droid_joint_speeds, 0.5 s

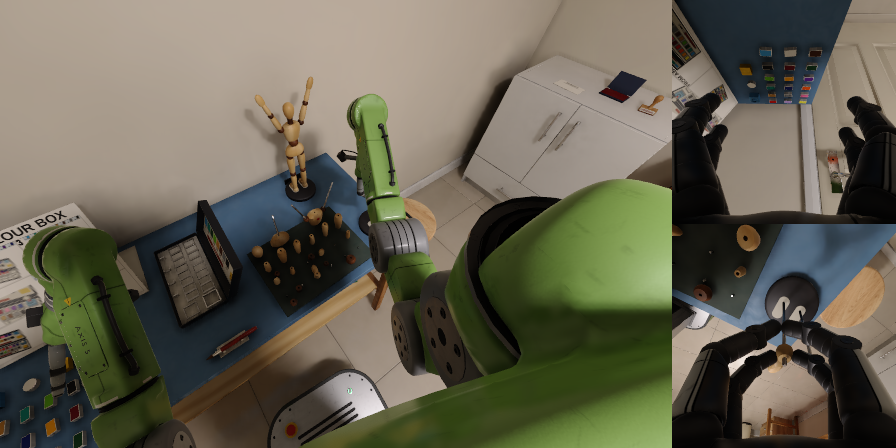R joints 20 12 55 46 100 161 134, 523 -395 911, -11 -10 -99, 66 -75 0, 0, tips 19 -10 144, 18 5 143, -18 15 146, -18 -15 146. L joints 0 -32 90 61 27 -156 53, 427 342 976, -5 58 -81, -100 -9 0, 125, tips 18 70 147, 18 -70 146, -18 -70 147, -18 70 147. Torso joints 680. Base. Head -29 54. Camera 97 -36 1517, 51 -28 -81, -49 -87 0

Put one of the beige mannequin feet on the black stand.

[-0.05, 0.09, -0.42, 0.11, 0.25, -0.40, 0.40, 1.00, 0.000, 0.000, 0.000, 0.000, 0.000, 0.000, 0.000, 0.000, 0.000, 0.000, 0.000, 0.000, 0.00, -0.01, 0.02, -0.01, 0.01, -0.01, 0.01, 0.01, 0.000, 0.000, 0.000, 0.000, 0.000, 0.000, 0.000, 0.000, 0.000, 0.000, 0.000, 0.000, -0.004, 0.000, 0.000, 0.000, 0.00, 0.00]
